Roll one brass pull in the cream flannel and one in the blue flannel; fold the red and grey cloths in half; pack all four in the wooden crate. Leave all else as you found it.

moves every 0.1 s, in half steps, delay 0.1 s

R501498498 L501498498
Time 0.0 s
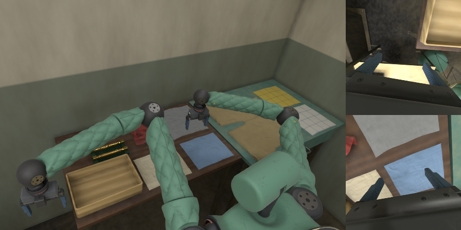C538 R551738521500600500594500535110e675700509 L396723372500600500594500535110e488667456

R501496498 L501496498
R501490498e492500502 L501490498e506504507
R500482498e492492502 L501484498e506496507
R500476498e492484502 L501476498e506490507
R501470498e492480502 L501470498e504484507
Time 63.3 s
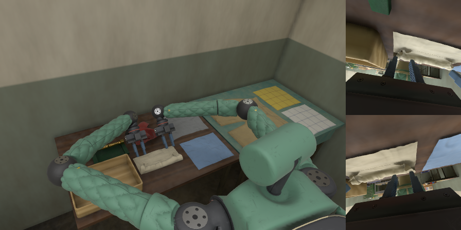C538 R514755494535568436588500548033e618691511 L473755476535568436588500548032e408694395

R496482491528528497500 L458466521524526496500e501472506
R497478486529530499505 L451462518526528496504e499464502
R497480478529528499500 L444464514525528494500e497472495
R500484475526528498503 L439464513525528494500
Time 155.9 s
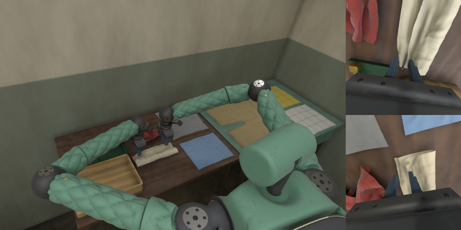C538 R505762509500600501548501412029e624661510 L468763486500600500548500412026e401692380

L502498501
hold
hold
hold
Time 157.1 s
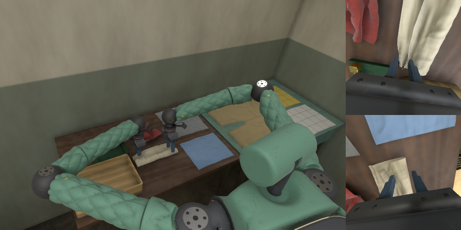C538 R515760494510598482547479414045e628662511 L468763486500600500548500412026e401692380

R506512492
R506518492498500499500
R505524495
R503526497498500499485
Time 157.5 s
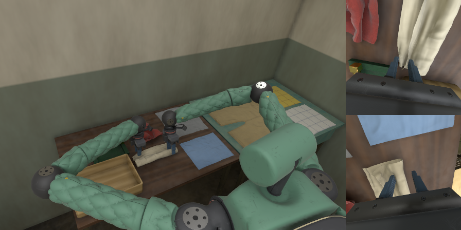C538 R516763492511597480547477415045e628664511 L468763486500600500548500412026e402692380

R502522500
R500510500500500500471
R500502500500500500500
R502504500
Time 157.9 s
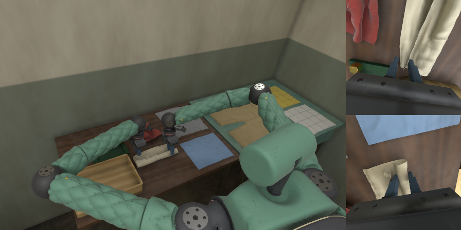C538 R515767493512597479547476415026e627667512 L468763486500600500548500412026e401692380

hold
hold
hold
R503498497
R503492497502500501500
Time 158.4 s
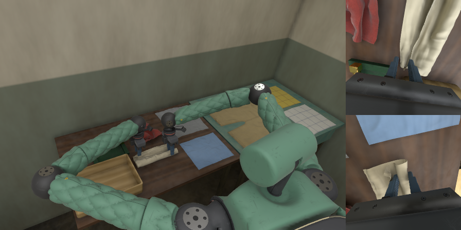C538 R515767493512597479547476415026e627667512 L468763486500600500548500412026e402692380

R503490497512500507500
R503492497524500513500
R505494495531500517500e505466495
R505494495531500519500
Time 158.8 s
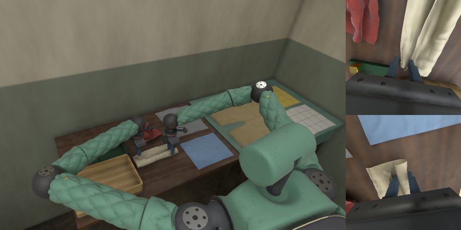C538 R515766493506599490548489413024e628663511 L468763486500600500548500412026e401692380

R503492497531500519500
R501492498531500519500
R501494498533500519500
R503496497533500517500
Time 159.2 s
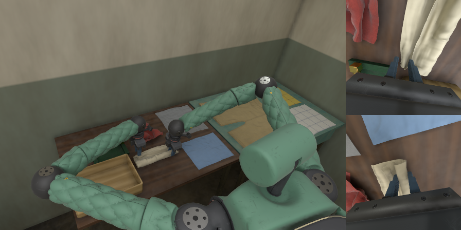C538 R516765492493599513548515413024e630655510 L468763486500600500548500412026e401692380

R503494497533500519500
R503496497533500519500e487492497
R503498497531500519500
R503502497531500517500
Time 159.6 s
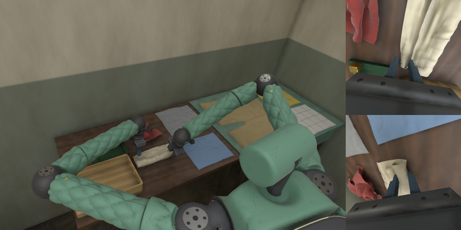C538 R516765492481591535544540420024e630651509 L468763486500600500548500412026e402692380

R503502497519500512500
hold
R502504500
hold
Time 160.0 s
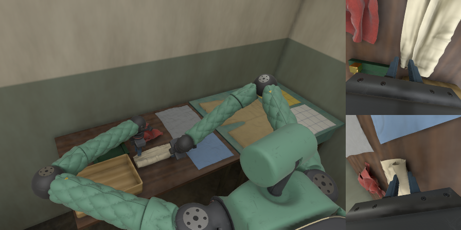C538 R516765491475585546541552426024e628652509 L468763486500600500548500412026e402692380

R502504500500500500510
R502502500500500500504 L502496500
R503498497498500499508
R506496492e496500499
R509494487498500500508e498496499
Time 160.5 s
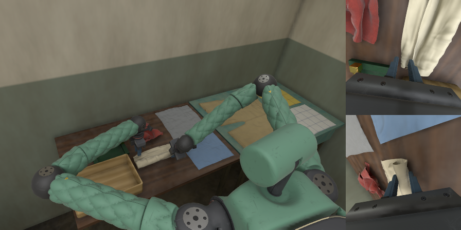C538 R516766491475585546541552426029e628652509 L468763486500600500548500412026e402692380

R509492485498500499500e496500499
R509492487495500497505
R509494485488500493500
R511494485481500490500
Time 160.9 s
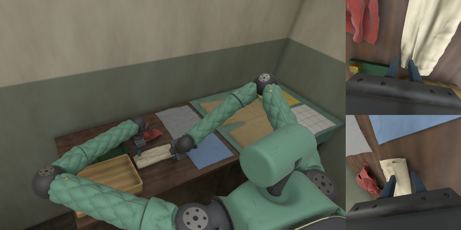C538 R517765489476586544542550424042e629650508 L468763486500600500548500412026e402692380

hold
hold
hold
hold
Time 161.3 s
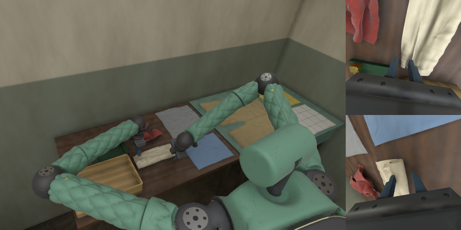C538 R518764487480591536544542421042e630649508 L468763486500600500548500412026e402692380

R502486501488500493496 L505496497498500500500
R499476506476500485494 L507498494496500499500
R490478519469502483500 L509498494493500498500
R483492531469500483500e489520505 L507498494493500496500
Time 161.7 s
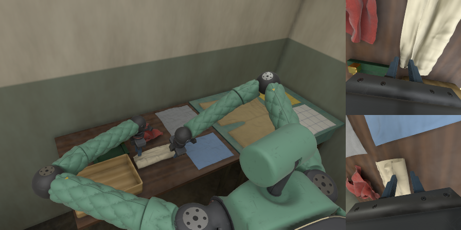C538 R518762488486595526546530417036e631648508 L468763486501600498548498412026e402692380

R475498547467500483500e479534507 L507498494493500498500
R471500557467500481496e474550511 L506500492495500497500
R472500554467500481500 L506500492495500497500
R479500540469500483500 L506502492493500498500
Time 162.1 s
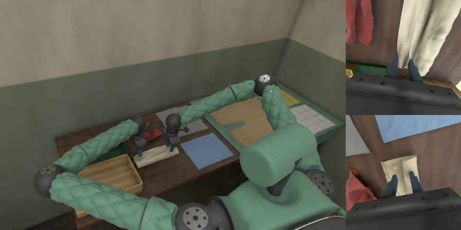C538 R512762498498600503548504412032e628652509 L469763485503600494548493412026e402693381

R486506526479500489500 L508506490493500498500
R493516514488500495500 L508512490495500495500
R498526507495500497500 L506520490495500495500e505512511
R501532504495500497500 L506524490493500498500e506510515
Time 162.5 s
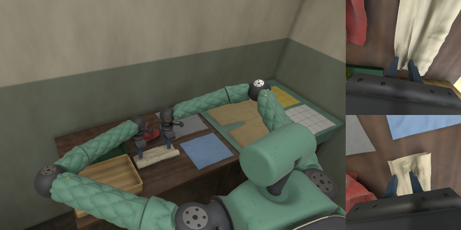C538 R509764504506599489548488413032e624660510 L470766483506599489547488413026e402694382

R500522502 L505516495
R502508501500500500505 L503504497498500500505
R503498497 L503500497
R504498493500500500510 L505500495500500500510
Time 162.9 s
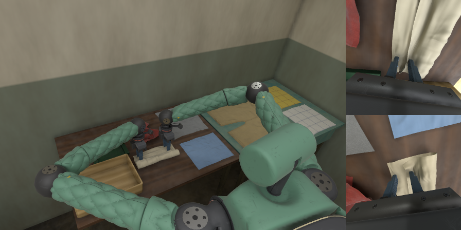C538 R509768504507599488548486413032e623664511 L471768482506599486547485413030e403694383

R504498493 L504500493
R505498495500500500505 L504500493500500500505
R505498495 L504500493
R505498495500500500505 L504500493500500500505
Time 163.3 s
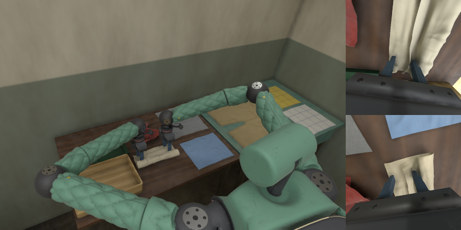C538 R510768503507599488548486413047e623664511 L471768481506599487547486413041e402694382

R506498492 L506500492
R506498492500500500505 L504500493498500499505
R506498492 L506500492
R505498495500500500505 L504500493498500500505
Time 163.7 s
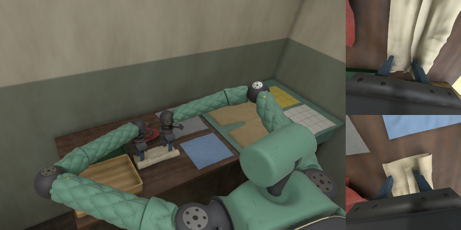C538 R510768502507599488548486413057e623664511 L472768480507599487547485413051e402694381

R507496494 L506500492
R507498494498500500505 L504500493500500500505
R504496493 L506500492
R504498493500500500505 L506500492500500498505
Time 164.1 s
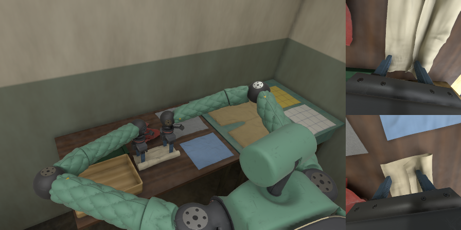C538 R511768501507599488548486413067e624663511 L472768479506599487547486413061e402694381

R504498493 L506500492
R504498493 L506500492498500500500
R505498495
hold
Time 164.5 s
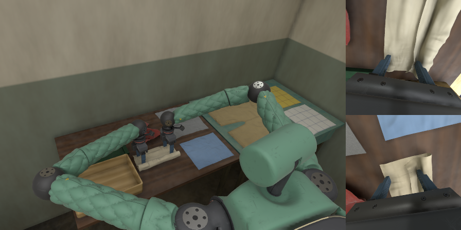C538 R511768500507599488548486413071e624663511 L473768478506599487547486413066e402694380

hold
hold
R500484502500500500495 L500488500500500500494
R499474504502500501490 L499476504502500501490
R497476511507500504482e491486496 L497476511507500502490
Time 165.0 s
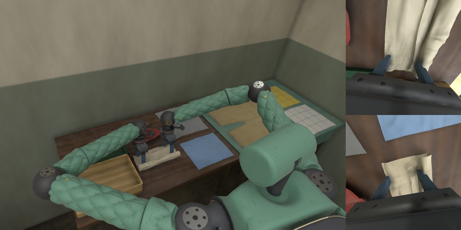C538 R511766500507599488548486413071e625663511 L473767479506599488547486413059e402694380

R493488514510500506477e487492497 L494486516510500506481
R490494517512500505500e487504499 L490494519510500506500
R489498521512500505486e485508499 L489496523510500506488
R490498519510500506500 L491498521510500506500
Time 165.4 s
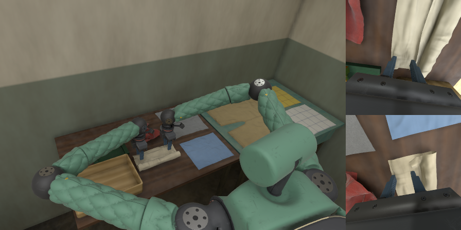C538 R509764503503600495548494413029e625659510 L471765482503600494548493412028e402693380

R493498514510500508500 L494498516512500505500
R497502505 L498502507507500504500
R500510500 L498510500
R500520500 L500520498
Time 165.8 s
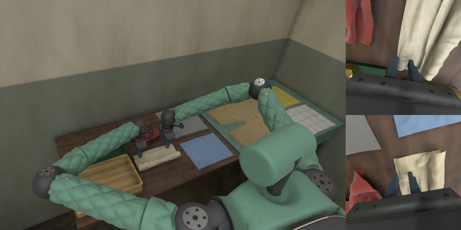C538 R508765506500600500548500413025e624658510 L469765485500600499548500412025e402693380

R500526500 L500526498
R502518500 L502518500
R503506497502500500495 L504504499500500500495
R505500497502500500491 L505502497500500500491
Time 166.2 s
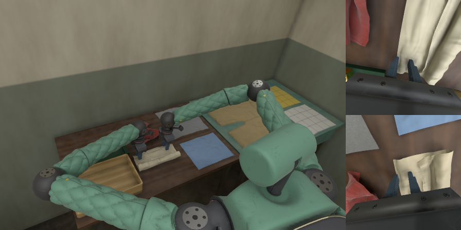C538 R507769506500600501548501412025e623661510 L469769485500600499548500412025e402695380

R505500495500500500500 L505502495
R504500493 L504502493500500500496
R504500493500500500492 L504502493500500500492
R504500493500500500492 L506502492
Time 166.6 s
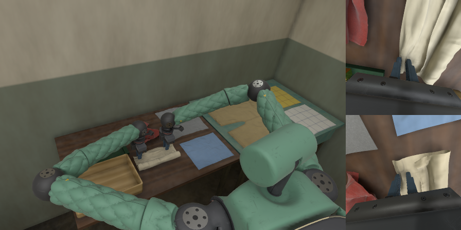C538 R508769505500600501548501413008e623661510 L469769484500600500548500412008e402695380

R505500495500500500495 L504502493500500500495
R507500494 L504502493
R507500494 L505502495
R505500497 L505502495
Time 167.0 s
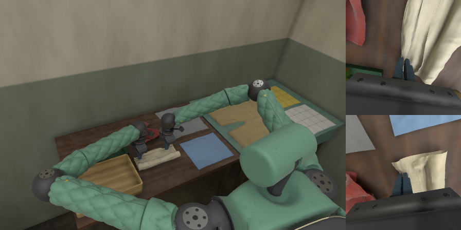C538 R508769504500600501549501413002e624660510 L470769483500600500548500412005e401695379

hold
hold
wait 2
R505492497 L503494495
R507484494 L504486493e501494506
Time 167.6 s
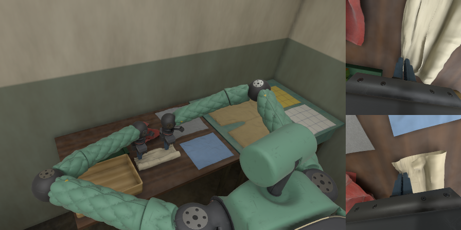C538 R508769504500600501549501413002e624660510 L470769483500600500548500412005e401695379

R506478492 L506478490
R506476492 L506476492
L504484493
R503492497 L503492497
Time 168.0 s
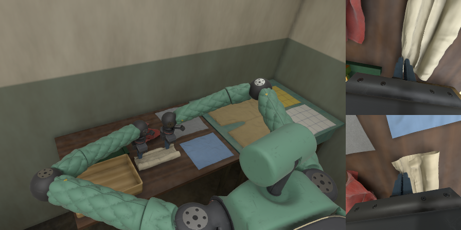C538 R509765503500600501549501413002e625658510 L471766482500600500548500412005e401693378

hold
hold
L502496500
R503494497 L503494497
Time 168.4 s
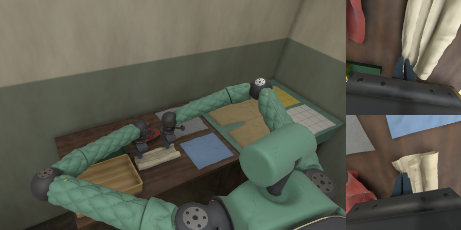C538 R509765503500600500549500413002e625658510 L471766481500600500548500412005e401693378

R509482485 L509482485
R518472471e503486497 L516472473
R521468462 L522468464
R523474459 L523474461
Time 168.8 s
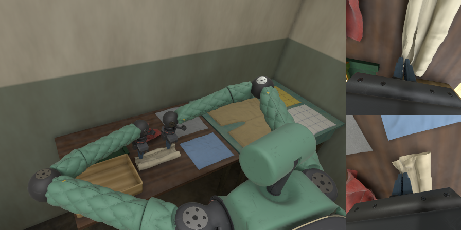C538 R511762499500600501548501413002e626655509 L473762478500600500548500412005e400692376

R525484461 L525482461
R527492458 L525490459
R525498459 L524498457e498498490
R525500459 L524502457
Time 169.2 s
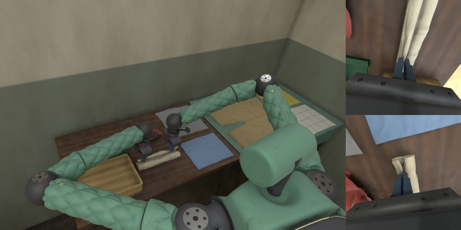C538 R516759491500600501549501413002e630652509 L477760470500600500548500412005e399691373

R523504461 L523502461
R520504464e496502501 L521502466
R518504471 L518502471
R515500476 L515502478
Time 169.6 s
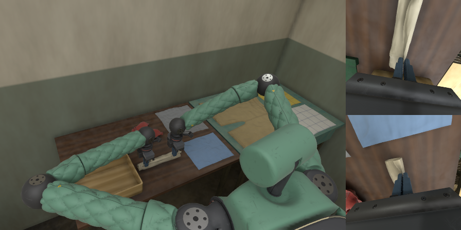C538 R520761483500600501549501413002e631651509 L481761463500600500548500412005e398691369

L511500485
R505498495
hold
hold
hold
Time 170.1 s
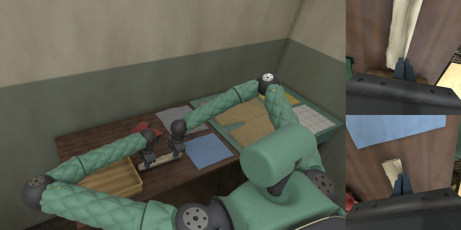C538 R521761481500600501548501413002e632650509 L483761460500600500548500412005e398691368

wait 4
R506492492 L506492490
R511486485 L510486483
R513482478 L513482478
R513484478 L515484478
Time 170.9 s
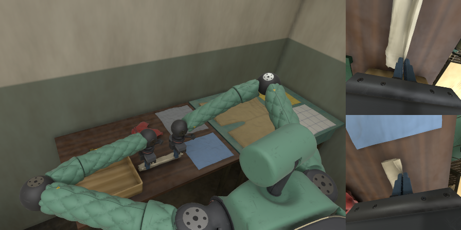C538 R522759479500600501549501413002e633649508 L484759458500600500548500412005e398691367

R513486478 L513486478
R513488478 L513488478
R514490480 L513488478
R514492480 L514490480
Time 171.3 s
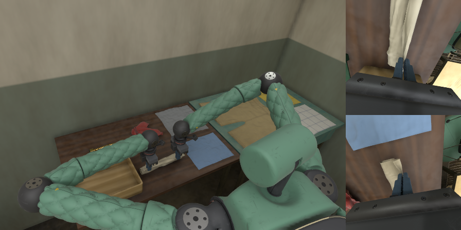C538 R524757475500600501549501413002e633647508 L486757454500600500548500412005e397691366

R512494483 L512494483
R511496485 L511496485
L508498490
hold
